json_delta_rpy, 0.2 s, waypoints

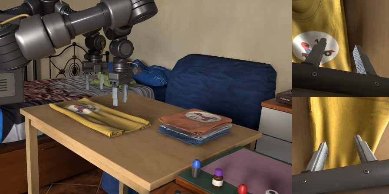R 504 -178 877, 1 -1 -100, -92 -39 -1, 55. L 553 89 876, -1 0 -100, 95 -31 -1, 56. Base. Camera -205 -1117 1193, 65 72 -24, 75 -66 5

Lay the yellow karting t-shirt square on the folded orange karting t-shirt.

{"right": {"position": {"x": -30.1, "y": 26.4, "z": 0.0}, "rotation": {"roll": 0.0, "pitch": 0.0, "yaw": 9.0}, "grip": 0.53}, "left": {"position": {"x": 1.9, "y": -28.2, "z": 0.0}, "rotation": {"roll": -0.4, "pitch": -0.3, "yaw": -8.5}}, "base": {"forward": -0.1, "left": 0.0, "turn_left": 0.0}}
